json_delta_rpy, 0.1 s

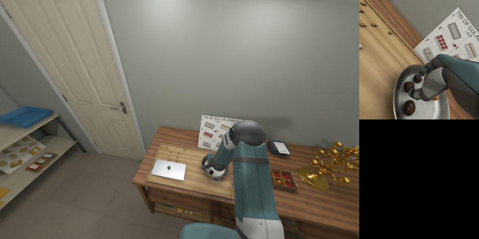R 553 85 67, 5 1 -100, 99 14 5, 22, tips 15 22 124, 15 72 126, 6 44 74. Base. Camera 24 191 890, 76 16 -63, 21 -98 0

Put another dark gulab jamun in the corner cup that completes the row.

{"arm": {"position": {"x": -0.5, "y": 0.0, "z": -6.6}, "grip": 0.23}}
